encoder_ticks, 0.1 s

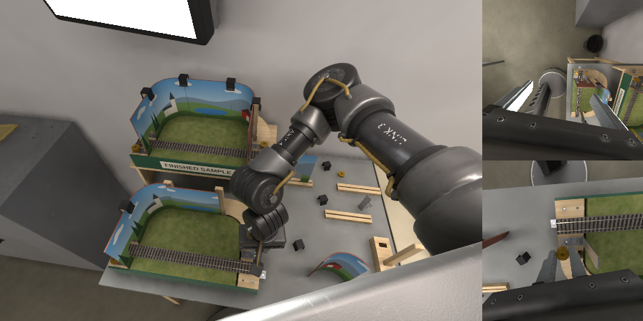R joints 81 8 -124 125 -65 -27 -143, 309 -116 110, 0 0 -100, 22 97 0, 24. L joints 163 59 -134 136 -84 39 -150, 330 401 497, 0 -1 -100, 82 -57 0, 110. Torso joints 930. Base. Head -14 52. Camera 123 -17 769, 60 -15 -79, -24 -97 0
2967,2140,640,3471,1305,1741,417,24,3908,2717,523,3590,1095,2491,340,110,930,0,0,2048,1888,2639

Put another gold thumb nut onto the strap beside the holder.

2953,2123,638,3448,1309,1737,351,0,3907,2715,525,3591,1097,2492,344,110,930,0,0,2048,1888,2639
